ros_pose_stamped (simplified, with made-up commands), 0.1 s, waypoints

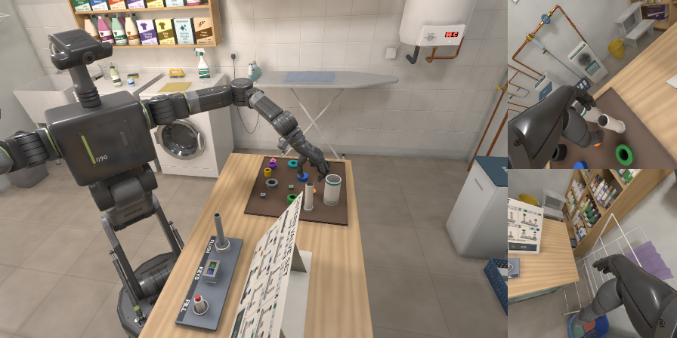R 544 -269 1319, 0 0 -100, 100 0 0, 96, tips 15 -12 123, 21 106 124, 4 106 125, -13 107 122, -28 104 102. L 488 558 1016, 0 0 -100, -82 -57 0, 49, tips 15 -15 124, 23 -79 125, 7 -79 125, -10 -40 66, -21 -39 60. Base. Camera 1071 -82 1654, -68 46 -57, 59 80 -6
right_pose: {position: {x: 0.5440, y: -0.2688, z: 1.3190}, orientation: {x: 0.707, y: 0.707, z: -0.001, w: 0.000}}
right_gripper: {position: 0.0960}
right_thumb: {thumb_x: 0.0149, thumb_y: -0.0120, thumb_z: 0.1231}
right_index: {index_x: 0.0211, index_y: 0.1056, index_z: 0.1242}
right_middle: {middle_x: 0.0039, middle_y: 0.1063, middle_z: 0.1253}
right_ring: {ring_x: -0.0125, ring_y: 0.1067, ring_z: 0.1216}
right_little: {little_x: -0.0282, little_y: 0.1044, little_z: 0.1022}
left_pose: {position: {x: 0.4879, y: 0.5578, z: 1.0158}, orientation: {x: 0.886, y: -0.463, z: 0.000, w: 0.002}}
left_gripper: {position: 0.0489}
left_thumb: {thumb_x: 0.0149, thumb_y: -0.0146, thumb_z: 0.1242}
left_index: {index_x: 0.0233, index_y: -0.0785, index_z: 0.1251}
left_middle: {middle_x: 0.0065, middle_y: -0.0786, middle_z: 0.1252}
left_ring: {ring_x: -0.0097, ring_y: -0.0405, ring_z: 0.0658}
left_little: {little_x: -0.0210, little_y: -0.0395, little_z: 0.0597}
base: {forward: 0.0000, left: 0.0000, turn_left: 0.000}

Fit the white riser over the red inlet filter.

right_pose: {position: {x: 0.5438, y: -0.2688, z: 1.3190}, orientation: {x: 0.707, y: 0.707, z: -0.001, w: 0.000}}
left_pose: {position: {x: 0.4878, y: 0.5570, z: 1.0092}, orientation: {x: 0.887, y: -0.462, z: 0.000, w: 0.002}}
left_gripper: {position: 0.0498}
left_thumb: {thumb_x: 0.0150, thumb_y: -0.0142, thumb_z: 0.1242}
left_middle: {middle_x: 0.0066, middle_y: -0.0783, middle_z: 0.1250}
left_ring: {ring_x: -0.0097, ring_y: -0.0403, ring_z: 0.0653}
left_little: {little_x: -0.0208, little_y: -0.0395, little_z: 0.0598}
base: {forward: 0.0001, left: 0.0000, turn_left: 0.000}
